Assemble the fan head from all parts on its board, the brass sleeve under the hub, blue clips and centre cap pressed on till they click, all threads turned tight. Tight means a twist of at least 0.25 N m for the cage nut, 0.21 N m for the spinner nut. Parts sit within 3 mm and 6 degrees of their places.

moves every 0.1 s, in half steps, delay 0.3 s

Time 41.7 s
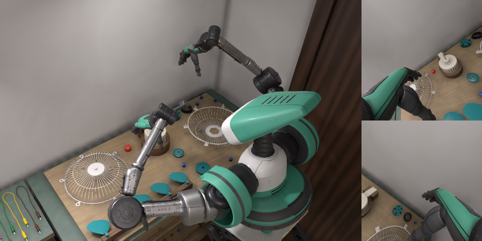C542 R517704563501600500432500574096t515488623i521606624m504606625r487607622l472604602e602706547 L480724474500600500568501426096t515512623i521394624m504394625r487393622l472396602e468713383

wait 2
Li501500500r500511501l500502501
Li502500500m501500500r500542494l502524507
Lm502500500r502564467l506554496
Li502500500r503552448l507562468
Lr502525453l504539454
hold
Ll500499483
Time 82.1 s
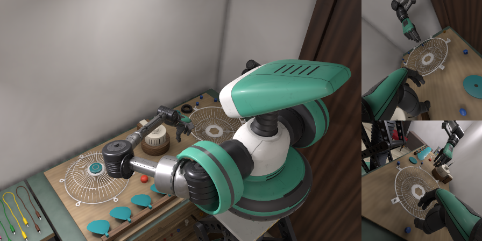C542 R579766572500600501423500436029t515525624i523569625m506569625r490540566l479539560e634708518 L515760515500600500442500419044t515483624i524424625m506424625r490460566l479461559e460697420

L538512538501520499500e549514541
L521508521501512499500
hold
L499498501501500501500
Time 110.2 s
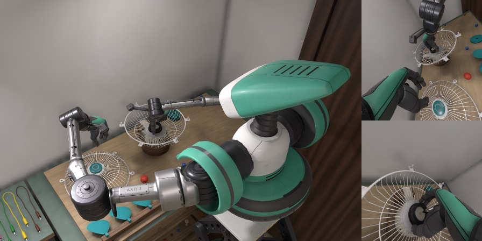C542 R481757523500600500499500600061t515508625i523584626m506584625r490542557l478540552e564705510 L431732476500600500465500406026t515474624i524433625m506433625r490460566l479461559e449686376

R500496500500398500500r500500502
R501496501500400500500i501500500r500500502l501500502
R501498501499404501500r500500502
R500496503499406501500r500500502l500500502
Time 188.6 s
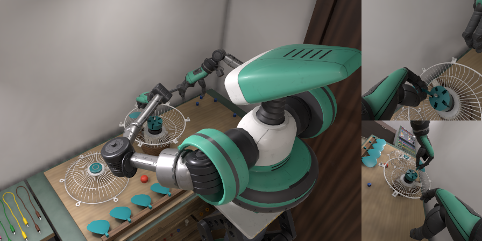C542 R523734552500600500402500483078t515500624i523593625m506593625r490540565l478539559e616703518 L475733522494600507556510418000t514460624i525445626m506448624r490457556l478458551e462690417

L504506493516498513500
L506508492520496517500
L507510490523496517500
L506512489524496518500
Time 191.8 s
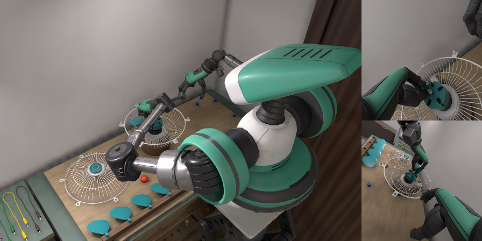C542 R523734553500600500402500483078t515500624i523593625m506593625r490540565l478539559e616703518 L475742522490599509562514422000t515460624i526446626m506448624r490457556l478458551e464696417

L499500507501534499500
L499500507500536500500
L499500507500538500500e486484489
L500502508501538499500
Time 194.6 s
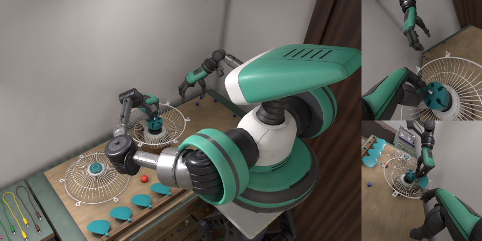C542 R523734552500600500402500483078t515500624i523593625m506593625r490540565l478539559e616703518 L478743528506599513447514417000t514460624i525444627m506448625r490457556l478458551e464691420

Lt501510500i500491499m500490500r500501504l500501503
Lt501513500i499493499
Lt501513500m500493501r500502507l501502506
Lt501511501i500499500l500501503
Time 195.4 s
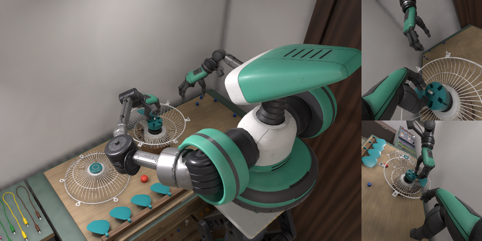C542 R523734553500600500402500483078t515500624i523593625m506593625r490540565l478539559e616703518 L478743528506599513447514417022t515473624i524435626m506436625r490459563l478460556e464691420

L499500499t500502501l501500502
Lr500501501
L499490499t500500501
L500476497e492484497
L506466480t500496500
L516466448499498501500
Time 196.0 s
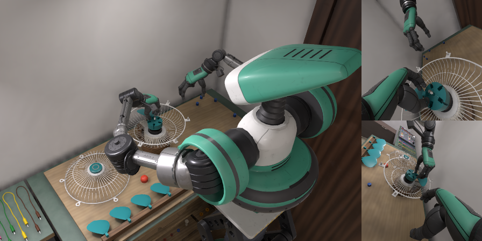C542 R523734553500600500402500483078t515500624i523593625m506593625r490540565l478539559e616703518 L478742528506599513447514417024t515475624i524436626m506436625r490459565l479460559e464691420

L523476421496496501500t500496499
L525480409497494500500
L527488405496494499500
L528494404494496500500e476482417
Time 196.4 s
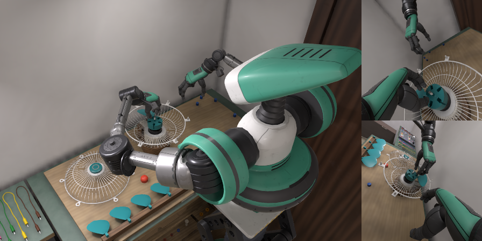C542 R523734553500600499402500483078t515500624i523593625m506593625r490540565l478539559e616703518 L479737523505599512447513416022t515473625i524436626m506436625r490460566l479460559e460688414

L528498404494496500500e482480419
L527500405494496500500
L527512405494494500500
L527522408494494500500
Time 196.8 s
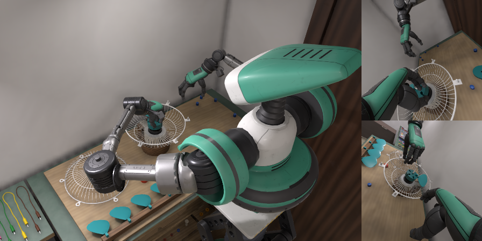C542 R523734552500600500402500483078t515500624i523593625m506593625r490540565l478539559e616703518 L485734504504599510451511414020t516471624i524436626m506436625r490460566l479460559e453685396

L525532412494496500500
L524544417496496499500
L523556424494496500500
L520564429496494501500
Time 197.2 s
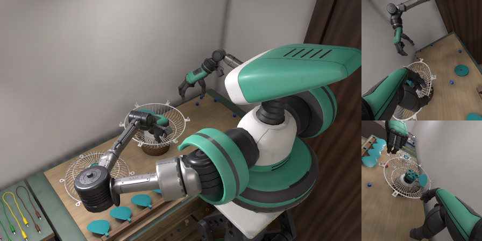C542 R523734553500600500402500483078t515500624i523593625m506593625r490540565l478539559e616703518 L490736484502600507454508411020t516471624i524436626m506436625r490460566l479460559e452682379

L520568432496494501500
L518568434496496501500
L518566436497496500500
L518564439497496500500
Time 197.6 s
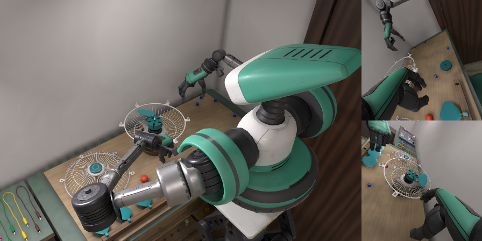C542 R523734552500600500402500483078t515500624i523593625m506593625r490540565l478539559e616703518 L495748467502600504458505409020t516471624i524436626m506436625r490460566l479460559e454683366

L516554448496496501500
L511540460
L507524476497498500500
L503510492
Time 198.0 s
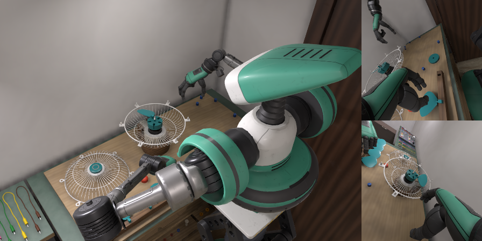C542 R523734552500600500402500483078t515500624i523593625m506593625r490540565l478539559e616703518 L498762453501600502461503408020t516471624i524436626m506436625r490460566l479460559e457684357

hold
hold
hold
hold
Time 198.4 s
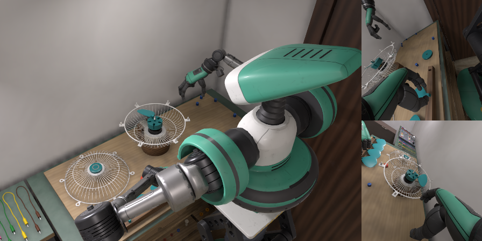C542 R523734552500600500402500483078t515500624i523593625m506593625r490540565l478539559e616703518 L500768447501600500463501407020t516471624i524436626m506436625r490460566l479460559e459684355

L500500500t499499500i500501499m500501500
L500504500t500496499i500503499m500502499
L497508500t500499500i500501500m500501500
L496510501t500496499i500502500m500502499
L496510501t500501500i500499500m500499500
L497510500t500501501i500499500
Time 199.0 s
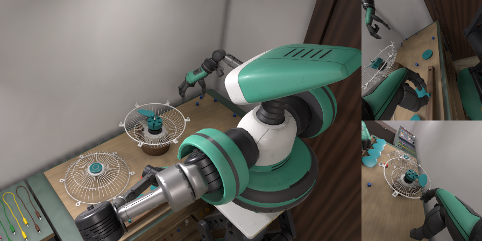C542 R523734552500600500402500483078t515500624i523593625m506593625r490540565l478539559e616703518 L500769447501600500462500407018t515470624i524437625m506437625r490460566l479460559e458685355

L499510499500502500500
L499510499
L497510500
L497510500
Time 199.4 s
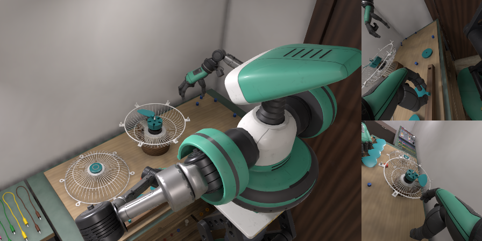C542 R523734553500600500402500483078t515500624i523593625m506593625r490540565l478539559e616703518 L499771448501600500462500407016t515468624i524437625m506437625r490460566l479460559e458685356

L500510500
L501510499
L500510500
L500510500
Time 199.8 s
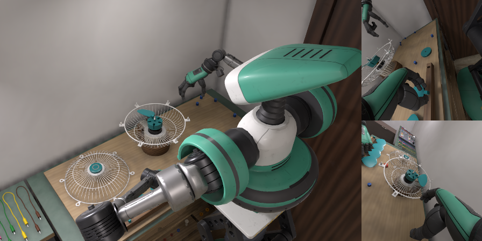C542 R523734553500600500402500483078t515500624i523593625m506593625r490540565l478539559e616703518 L499773448501600500462501408018t515469625i524437625m506436625r490460566l479460559e458686356

L500510500
L500506500
hold
L500500500
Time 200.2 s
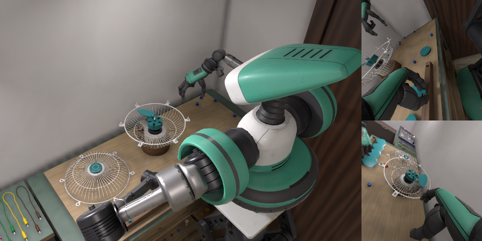C542 R523734552500600500402500483078t515500624i523593625m506593625r490540565l478539559e616703518 L499776448501600500462500408018t515469625i524437625m506436625r490460566l479460559e459687357

hold
hold
Lt500500499
hold
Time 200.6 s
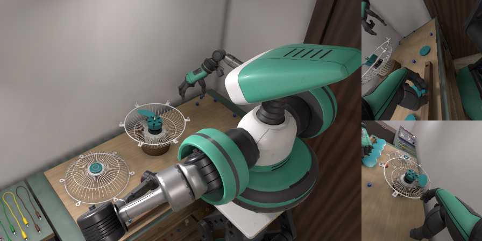C542 R523734552500600500402500483078t515500624i523593625m506593625r490540565l478539559e616703518 L499776448501600500462500408018t515470625i524437625m506436625r490460566l479460559e459688357

hold
L499498501t500496500i500505500m500504500
L499498504t500497500
L499498504t500497501i500505500
Lt500497500i500505500m500504500
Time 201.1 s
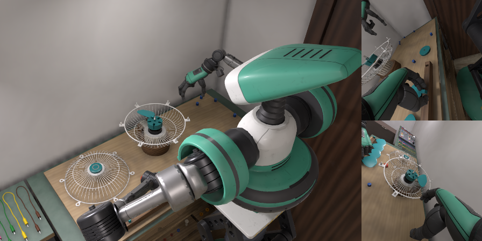C542 R523734553500600500402500483078t515500624i523593625m506593625r490540565l478539559e616703518 L499776448501600500462500408018t515469624i524437625m506436625r490460566l479460559e459688357

Lt500497500i500505500m500504500
Lt500495500i500505500m500504500
Li500506500m500504500
Lt500501500i500501499m500504500
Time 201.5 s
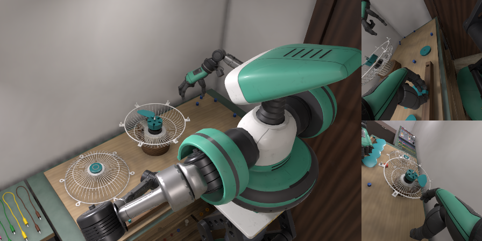C542 R523734553500600500402500483078t515500624i523593625m506593625r490540565l478539559e616703518 L498776448501600500462501408008t515465624i524443626m506441625r490460566l479460559e459688358

L499498499m500504500
L499488499t500495499i499505499m501500500
L500476500t501488497i498509498m500502498r500500499l500500499
L500466503500498500500t502482495i497512497m500505497r500500497l500500497
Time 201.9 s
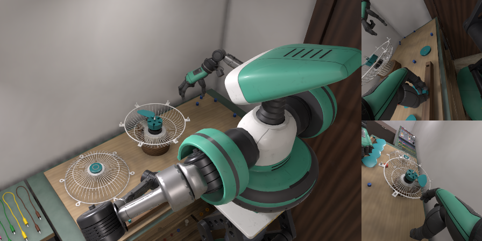C542 R523734552500600500402500483078t515500624i523593625m506593625r490540565l478539559e616703518 L498776448501600500462501408004t515465625i524446626m506446625r490460566l479460559e459688358

L499458507500496500500t502482493i496513495m499507496
L493444524501488501500t504481493i497511496r500500497
L487430541503480500500m500504498r500500497l501499498
L484422549503474500500t504488496i498511496m500501500l501499498
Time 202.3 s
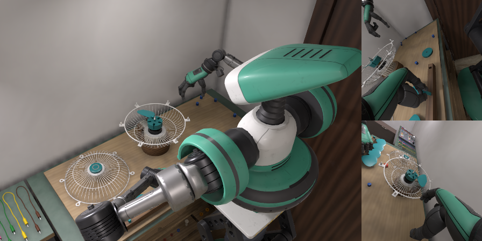C542 R523734553500600500402500483078t515500624i523593625m506593625r490540565l478539559e616703518 L498770449501600500463501407000t513463624i524448626m506449624r490460564l479460557e458686356

L483416554501472499500r500500497l501499498
L483414554503472500500t504488496r500499497l500500498
L483416554503472500500t505488496l500500498
L483418554503472500500
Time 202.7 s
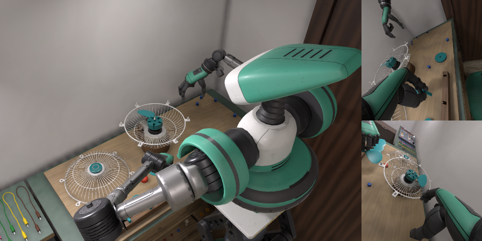C542 R523734552500600500402500483078t515500624i523593625m506593625r490540565l478539559e616703518 L495755457500600502477502403000t513461624i525448626m506449623r490460561l479460555e457684357

L483418557503472500500r500499498l500499498
L480424565501470501500e484502566
L477434574501468501500t506488496i495511495e484504578
L473452583504468501500r500499499
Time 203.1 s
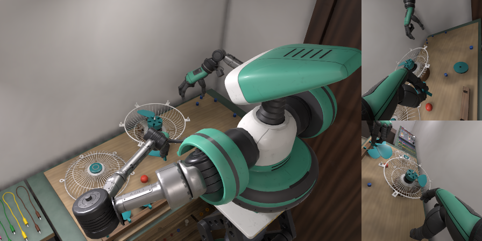C542 R523734552500600500402500483078t515500624i523593625m506593625r490540565l478539559e616703518 L492737469500600504498504400000t513461624i526448626m506449623r490459558l479459553e455684364

L470468589504470501500t506487496i495512495
L469482593503470503500t506486496i496514495r499499499
L469496596503470503500t506485495i496515494r499499499
L470510595503472503500t506483494i496517493m500502500
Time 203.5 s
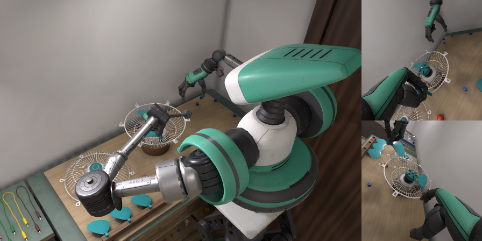C542 R523734552500600500402500483078t515500624i523593625m506593625r490540565l478539559e616703518 L487725485499600506521506402000t514461624i524447626m506450623r490458557l478458551e452685379

L470520595503472503500e524510586
L472530588503472503500t507483494
L473538578503474503500t504483494i493508497m500505497
L480540557503482503500
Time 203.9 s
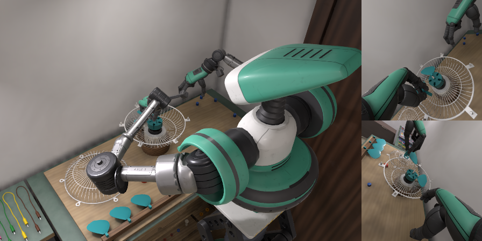C542 R523734553500600500402500483078t515500624i523593625m506593625r490540565l478539559e616703518 L480724505497600507542507409000t513460624i528449626m506450624r490457556l478458551e455689400

L489532534503488503500
L494518514i495514495m499505498
hold
hold
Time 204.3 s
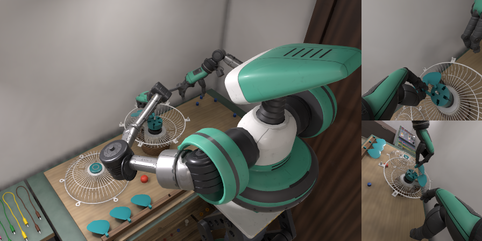C542 R523734553500600500402500483078t515500624i523593625m506593625r490540565l478539559e616703518 L475731520495600507556509417000t512458624i525446627m506450623r490457556l478458551e461692414

hold
L501504499506498506500
L504506496511496511500
L507506493514492517500
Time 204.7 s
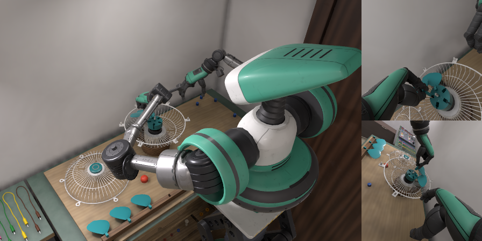C542 R523734552500600500402500483078t515500624i523593625m506593625r490540565l478539559e616703518 L475733521494600508557510418000t512459624i526448626m505450624r490457556l478458551e463693416

L507506493518490521500
L508510492521488524500e504516493
L508510492523488525500e507516499
L508510492521488524500
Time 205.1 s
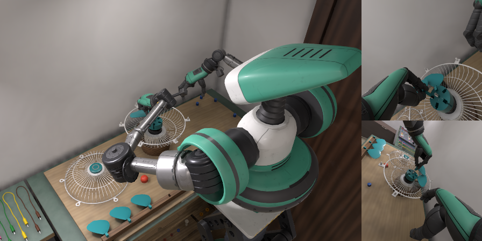C542 R523734553500600500402500483078t515500624i523593625m506593625r490540565l478539559e616703518 L475734521485598516559522422000t512459624i526448626m505450624r490457556l478458551e463694415

L510512493521490524500
L508512492521490524500
L508512492520490523500
L506512494517492517500
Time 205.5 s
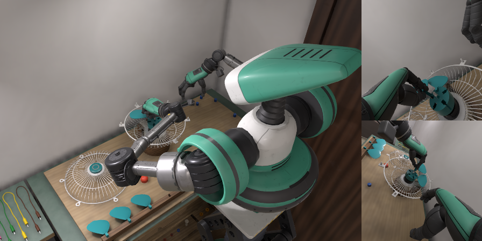C542 R523734553500600500402500483078t515500624i523593625m506593625r490540565l478539559e616703518 L476736520466590529560544433000t512459624i526448626m505450624r490457556l478458551e464698414

L503514497511494511500
L501512499
L501510499
L503506497
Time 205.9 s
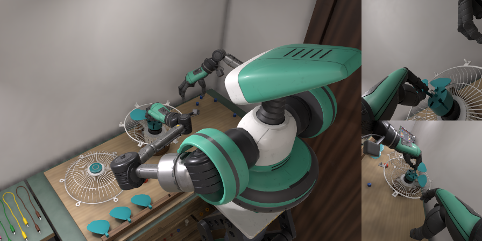C542 R523734553500600500402500483078t515500624i523593625m506593625r490540565l478539559e616703518 L477738519452579538556561444000t512459624i526448626m505450624r490457556l478458551e468703414

L504504496
L504504496499500499500
L503502497496500496500
L499502501490498490500e497490506
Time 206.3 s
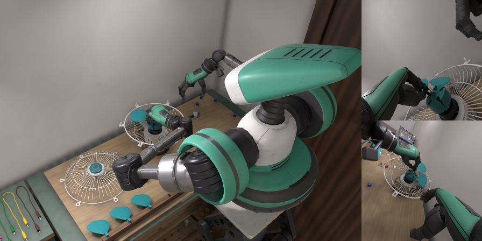C542 R523734553500600500402500483078t515500624i523593625m506593625r490540565l478539559e616703518 L478740518450578538556562445000t512459624i526448626m505450624r490457556l478458551e469705414

L494500506484498482500
L492500508479498476500
L489500508477498475500
L487502510477500475500
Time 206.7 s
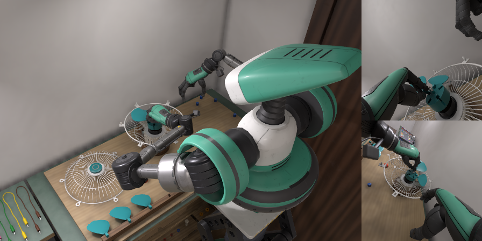C542 R523734552500600500402500483078t515500624i523593625m506593625r490540565l478539559e616703518 L478740518454582534559557443000t512459624i526448626m505450624r490457556l478458551e469704415

L486506511477502475500
L487508510476502476500
L489512508479502479500i496510496
L492516508486502486500
